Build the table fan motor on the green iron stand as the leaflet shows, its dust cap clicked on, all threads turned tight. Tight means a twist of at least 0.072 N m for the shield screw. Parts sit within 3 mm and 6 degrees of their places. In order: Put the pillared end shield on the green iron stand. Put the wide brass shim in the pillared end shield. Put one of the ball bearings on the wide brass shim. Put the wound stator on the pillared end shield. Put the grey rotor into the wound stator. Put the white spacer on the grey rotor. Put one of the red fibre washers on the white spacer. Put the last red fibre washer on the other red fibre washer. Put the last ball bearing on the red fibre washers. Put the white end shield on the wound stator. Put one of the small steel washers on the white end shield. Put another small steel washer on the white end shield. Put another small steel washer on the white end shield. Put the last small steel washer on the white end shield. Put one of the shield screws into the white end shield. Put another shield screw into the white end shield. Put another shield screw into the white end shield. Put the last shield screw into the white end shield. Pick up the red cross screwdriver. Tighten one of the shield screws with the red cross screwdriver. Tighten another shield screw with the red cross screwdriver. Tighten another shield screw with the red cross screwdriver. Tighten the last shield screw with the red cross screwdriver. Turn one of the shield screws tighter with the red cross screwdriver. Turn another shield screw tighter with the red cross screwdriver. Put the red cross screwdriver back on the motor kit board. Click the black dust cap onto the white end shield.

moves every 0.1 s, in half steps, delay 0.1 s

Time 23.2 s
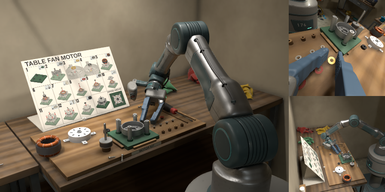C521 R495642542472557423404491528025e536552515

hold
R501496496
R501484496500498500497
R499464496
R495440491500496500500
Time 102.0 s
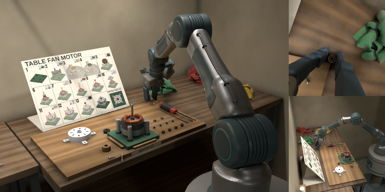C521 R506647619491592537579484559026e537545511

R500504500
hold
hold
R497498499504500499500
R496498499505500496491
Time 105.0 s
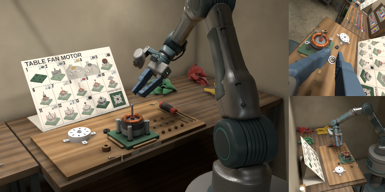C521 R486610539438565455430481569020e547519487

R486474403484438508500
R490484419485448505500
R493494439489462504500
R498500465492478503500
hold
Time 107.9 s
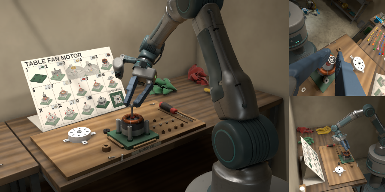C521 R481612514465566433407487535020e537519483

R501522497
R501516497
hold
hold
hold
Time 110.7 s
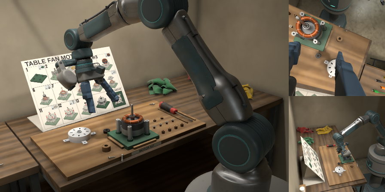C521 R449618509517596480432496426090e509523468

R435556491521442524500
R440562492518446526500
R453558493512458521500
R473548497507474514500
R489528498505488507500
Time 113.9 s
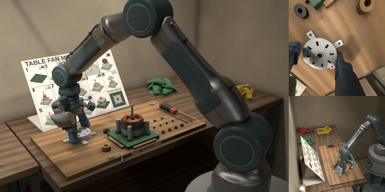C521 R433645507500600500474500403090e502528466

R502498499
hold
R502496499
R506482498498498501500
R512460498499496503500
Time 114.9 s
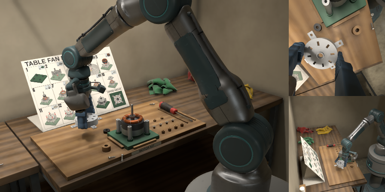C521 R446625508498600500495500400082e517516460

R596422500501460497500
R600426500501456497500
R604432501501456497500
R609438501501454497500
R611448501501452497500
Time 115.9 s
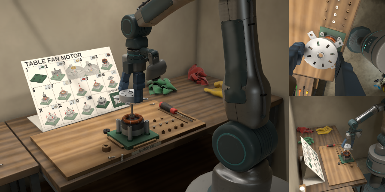C521 R491607508499600499559500419082e549503444

hold
R501498497
hold
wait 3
R499498498
hold
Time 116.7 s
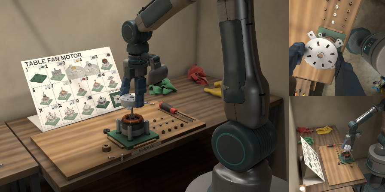C521 R492610508500600500560500420082e548503444

hold
hold
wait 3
R502508499
R502518499503500501500
R499526498
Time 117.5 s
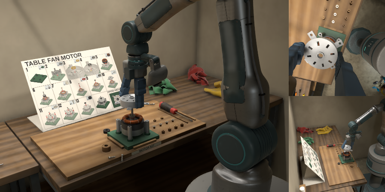C521 R491612508500600500560500420082e548503445

R499524498
R499528498
R502530499
R502530499
R502530499
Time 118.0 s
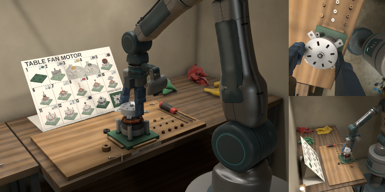C521 R491619508499600501560501420082e546504447

R499526498
R501524497
R500516500
R502512499
R502506499
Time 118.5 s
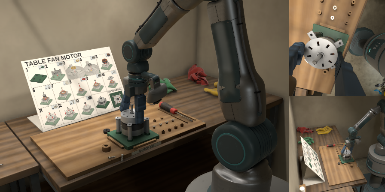C521 R491626508499600501560501420082e543505451

R501504497
hold
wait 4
R501500497500502500510
hold
hold
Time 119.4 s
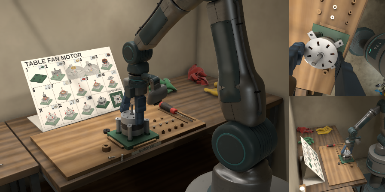C521 R491627508499600501560501420082e543505451

hold
hold
hold
R504480499
R504458499500500500460
R504428501501504497460
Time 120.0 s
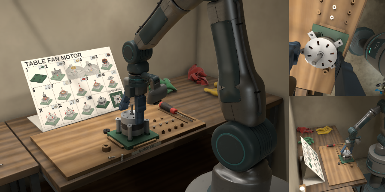C521 R491623508499600501559501419090e544504449

R506412504504510492460
R512414517508526482460
R519432529511542471467
R524460536508552463500
R524486538507554459500
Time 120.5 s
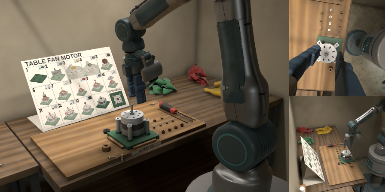C521 R494606512514599505541499409038e546503446

R525506535502554459500
R525516534500554458500
R526524531496554459500
R523532530491552458500
R523538530488552460500
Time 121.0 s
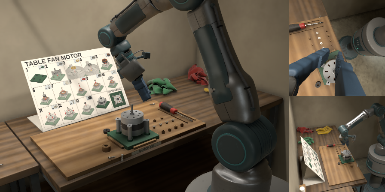C521 R500610522549586487488491401023e527514467

R521544529485554463500
R520550527481554464500
R520558527478552468500
R518572526477550470500
R514578522478546474500
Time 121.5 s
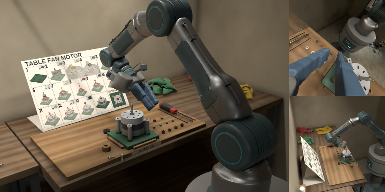C521 R504622529558565452446487417023e517532489

R510570516483532483500
R505554507490516491500
R502528499497506497500
hold
R502498499501500502500
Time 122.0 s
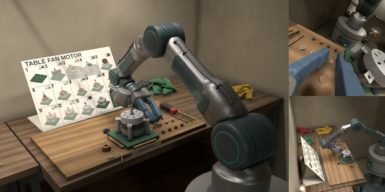C521 R506636531554552434429486431023e514551505

hold
hold
R499498498
hold
hold
hold
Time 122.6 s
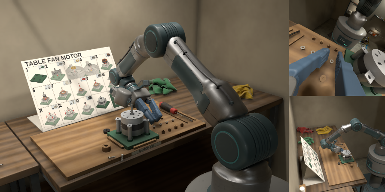C521 R506636532553553434429485431023e514551505

R506510492500500500492
R510522486
R510524488
R504516494
R501510497
R501508497
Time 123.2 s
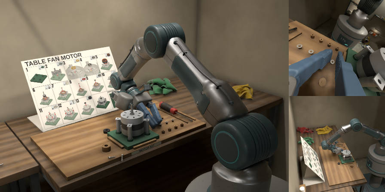C521 R507641530553553434429485431015e514552506

hold
hold
R504500499
R504500501500498500494
hold
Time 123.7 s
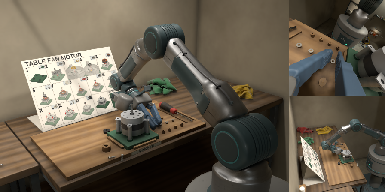C521 R507642530553553434429485431015e514552506

hold
hold
R501496497
R501482497502500499497
R501462496
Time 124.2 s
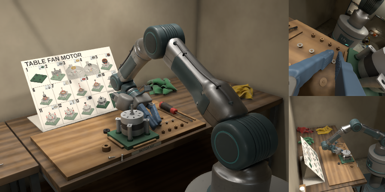C521 R508641530554553434429486431010e514552506

R499436490504496505500
R497420480505492513500
R492416465510484528500
R488426449514476540500
R484448438516470550500
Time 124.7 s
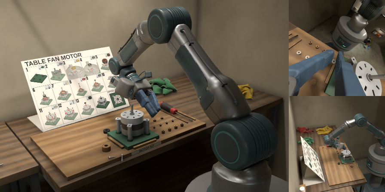C521 R506625525551563441437480424010e518538497

R481474435513468553500
R482498445509472548500
R486510456505480537500
R493510475501490521500
R497504491499496509500
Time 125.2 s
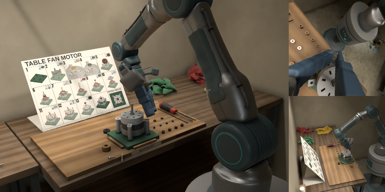C521 R502622511534584458467469411010e529516474

hold
R502498499
hold
hold
hold
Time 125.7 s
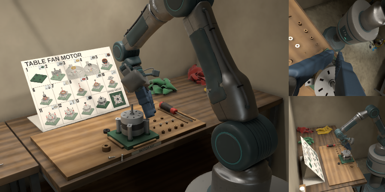C521 R502622511533584458468468411010e529516474

hold
hold
R499504498
R499512498500502500500
R499514498
R502510499
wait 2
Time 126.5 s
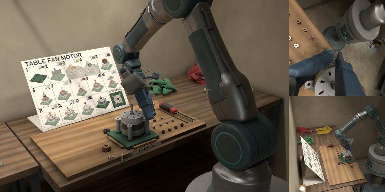C521 R502625511533584457467468411010e528517475

hold
R499498498501500502504
hold
R501498497500500500500
hold
hold
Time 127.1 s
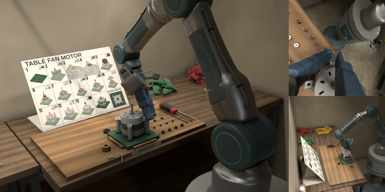C521 R502625511532584457467468411014e528517475

hold
R502480499
R504464505499502496509
R516464533499512479500
R529484562496522459500
R537510585490530448500
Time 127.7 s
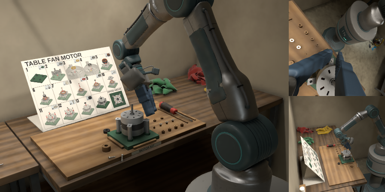C521 R503620513535583456463469412020e528518476

R540530588487532445500
R539552579484530448500
R532566565484524457500
R521566539490516472500
R511554517495508487500
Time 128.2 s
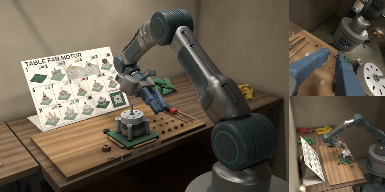C521 R512630535553555435431484430023e518548506

R505532502499502496500
hold
hold
R499498498
hold
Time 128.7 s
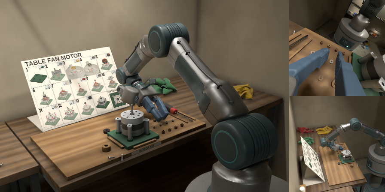C521 R513636536553553434429485431023e518552508

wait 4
R507510491502500499492
R512520487
R510522488499500498500
R504516494
R499512498
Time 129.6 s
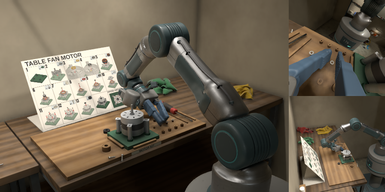C521 R514640535554552434429486431015e517553508

R500508500
hold
hold
R504500499
R504500501502500499494
hold
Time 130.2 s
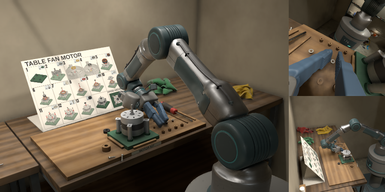C521 R514641535554552434429486431014e517554509

R504498501
hold
R503496497
R501484497501496502500
R499466498501490502497
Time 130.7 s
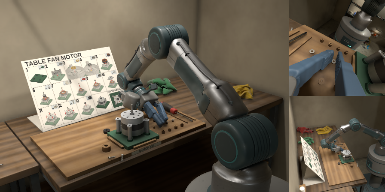C521 R514641535554552434429486431010e517553509

R492452496503474508500
R484450497504456511500
R477454495505444515500
R476464498504440518500
R477470500500438519500
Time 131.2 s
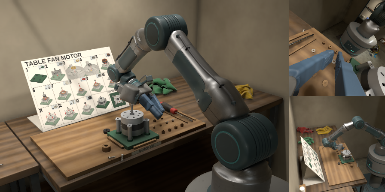C521 R512632535565558451451483414010e514543499

R477472500498438518500
R476476498497440516500
R476478498495440517500
R474480499493440515500
R474480499491440516500
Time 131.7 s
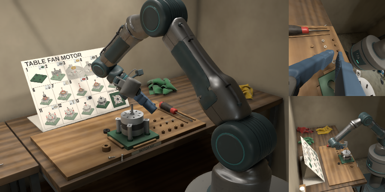C521 R505626535572568488504478403010e513530483

R472482499490440514500
R473482497488440513500
R473484497487440511500
R473486495484440510500
R471490496484440510500
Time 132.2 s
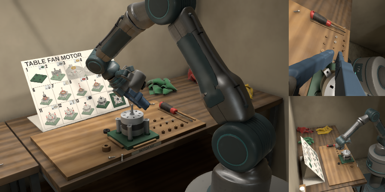C521 R498622534562577516555472422010e517520470

R471492496484440508500
R475500496485444505500
R477506495486452503500
R486508497490470501500
hold
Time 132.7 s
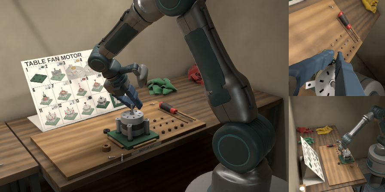C521 R491621533545583532587468462010e522514462

hold
hold
hold
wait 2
R504506499
R504512501
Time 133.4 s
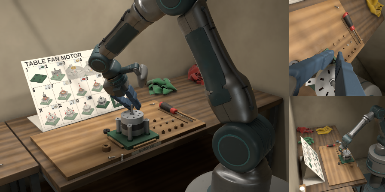C521 R490622533543584533589467467010e523514462

R504514501
R502508499
R501504497
hold
R502498499
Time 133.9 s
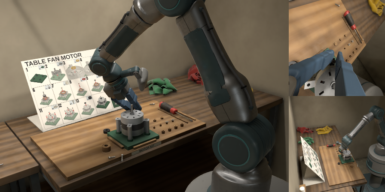C521 R490625533543584533589467467010e522514463

hold
hold
R502498499501500502504
hold
hold
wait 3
